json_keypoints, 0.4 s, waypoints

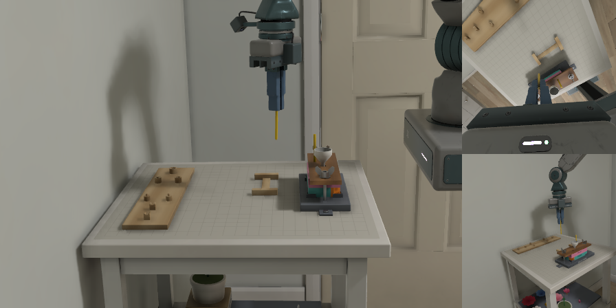R 463 213 1001, 2 1 -100, -50 -87 -1, 4. Base. Camera 439 1438 1242, 9 -96 -26, -100 -8 -4
{"arm": {"points": [460.9, 212.3, 1120.6, 469.0, 223.7, 1000.8, 456.8, 202.7, 1000.4]}, "base": [0.0, 0.0, 0.000]}

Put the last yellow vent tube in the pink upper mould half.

{"arm": {"points": [368.2, 239.9, 1098.9, 369.7, 253.6, 979.0, 368.1, 227.4, 978.8]}}
